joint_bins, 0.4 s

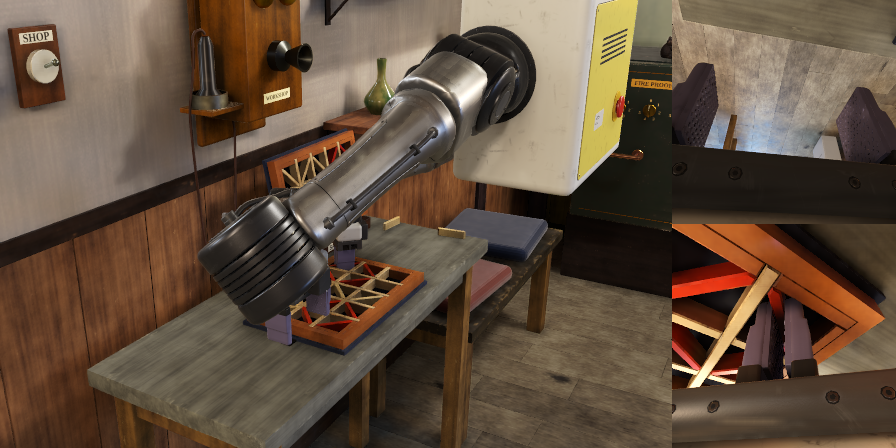R joints 46 32 -80 97 51 -80 19, 441 -133 29, 0 0 -100, 71 -70 0, 7. L joints 20 72 -58 140 51 -82 65, 260 300 139, 0 -1 -100, 1 -100 1, 94. Torso joints 347. Camera -315 1119 668, 49 -80 -35, -85 -53 -1

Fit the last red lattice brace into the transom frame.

128 128 128 128 128 128 128 59 128 128 128 128 128 128 128 255 128
